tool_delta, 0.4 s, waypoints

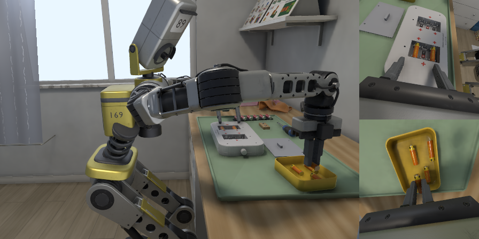R 348 310 666, 0 100 0, 99 1 16, 13. L 207 320 1115, 1 65 -76, -100 0 -2, 70. Base. Camera 383, -1 27 96, 100 2 0

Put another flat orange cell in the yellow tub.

R502502531500500500487 L493501505500498500500 B500500500
